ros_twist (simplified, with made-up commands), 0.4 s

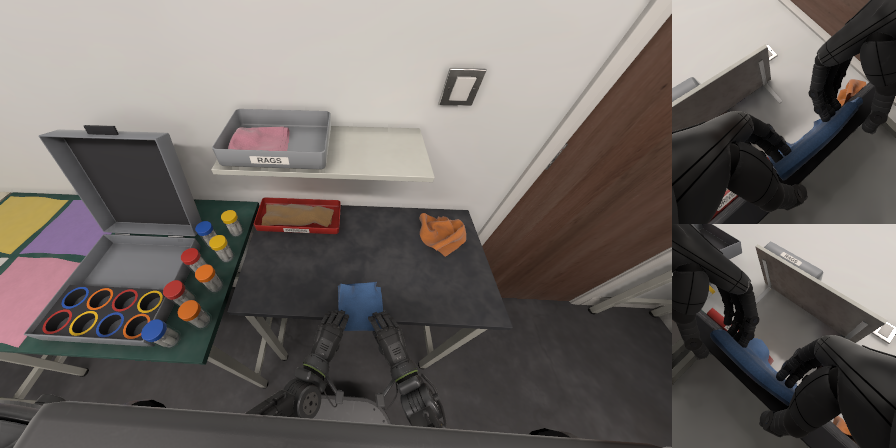R 345 -88 -4, 70 32 -64, 59 26 77, 35, tips 13 15 105, 17 62 105, 4 63 105, -11 61 103, -23 73 92. L 346 -1 -5, 71 -28 -64, -60 24 -77, 33, tips 13 -17 105, 18 -63 105, 4 -63 105, -10 -62 102, -23 -62 92. Base. Camera 126 4 709, 63 4 -78, 6 -100 0

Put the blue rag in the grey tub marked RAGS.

right_twist: {linear: {x: 0.007, y: 0.004, z: 0.014}, angular: {x: 0.00, y: 0.00, z: 0.00}}
right_gripper: {position: 0.019}
right_thumb: {thumb_x: 0.000, thumb_y: 0.017, thumb_z: 0.000}
right_index: {index_x: 0.000, index_y: -0.018, index_z: 0.000}
right_middle: {middle_x: 0.000, middle_y: -0.018, middle_z: 0.000}
right_ring: {ring_x: 0.000, ring_y: -0.018, ring_z: 0.000}
right_little: {little_x: 0.000, little_y: 0.000, little_z: 0.000}
left_twist: {linear: {x: 0.007, y: -0.004, z: 0.014}, angular: {x: 0.00, y: 0.00, z: 0.00}}
left_gripper: {position: 0.018}
left_thumb: {thumb_x: 0.000, thumb_y: -0.017, thumb_z: 0.000}
left_index: {index_x: 0.000, index_y: 0.015, index_z: 0.000}
left_middle: {middle_x: 0.000, middle_y: 0.020, middle_z: 0.000}
left_ring: {ring_x: 0.000, ring_y: 0.016, ring_z: 0.000}
left_little: {little_x: 0.000, little_y: 0.015, little_z: 0.000}
cmd_vel: {linear: {x: 0.000, y: 0.000}, angular: {z: 0.000}}
